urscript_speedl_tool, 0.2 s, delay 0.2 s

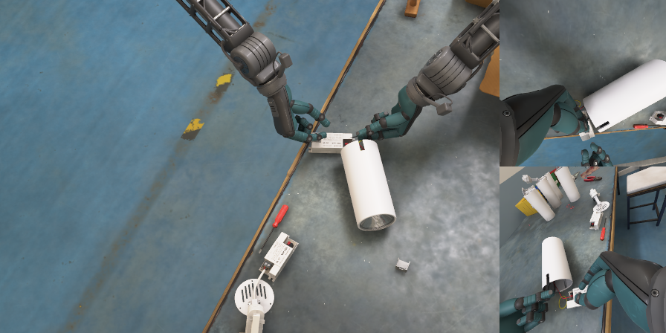R 60 1283 810, 84 54 0, -30 45 -84, 2, tips 15 34 125, 16 59 125, 7 44 74, -10 40 66. L 147 1286 793, -95 22 -22, -21 -98 -4, 0, tips 15 -42 125, 16 -52 126, 7 -44 68, -10 -41 61. Base. Camera 1352, -7 87 49, 100 8 0

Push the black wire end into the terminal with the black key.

speedl(in_tool([-0.008, 0.009, 0.000, -0.21, -0.31, -0.61]), a=5) # right
rq_move(250) # right
set_thumb([0.000, 0.000, 0.000]) # right
set_index([0.000, 0.000, 0.000]) # right
set_middle([0.000, 0.000, 0.000]) # right
set_ring([0.000, 0.000, 0.000]) # right
speedl(in_tool([0.000, 0.000, 0.000, 0.00, 0.00, 0.00]), a=5) # left
rq_move(255) # left
set_thumb([0.000, 0.000, 0.000]) # left
set_index([0.000, 0.000, 0.000]) # left
set_middle([0.000, 0.000, 0.000]) # left
set_ring([0.000, 0.000, 0.000]) # left
set_base([0.000, 0.000, 0.00])
